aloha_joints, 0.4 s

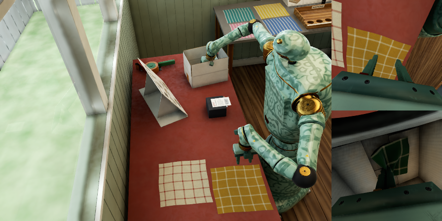R joints 92 94 -106 99 99 -63 -72, 397 -568 52, 24 -4 -97, 96 13 23, 3. L joints 72 67 -72 133 115 -112 11, 362 269 111, -1 -1 -100, -100 0 1, 50. Torso joints 297. Base. Camera 696 1115 1353, 1 -72 -70, -99 9 -11
[1.256, 1.165, -1.260, 2.315, 2.002, -1.952, 0.185, 0.45, 1.611, 1.638, -1.859, 1.721, 1.734, -1.099, -1.264, 0.02, 0.297, 0.000, 0.000, 0.000]

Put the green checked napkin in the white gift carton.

[1.256, 1.165, -1.260, 2.315, 2.002, -1.952, 0.185, 0.45, 1.577, 1.671, -1.891, 1.742, 1.690, -1.004, -1.296, 0.04, 0.297, 0.000, 0.000, 0.000]
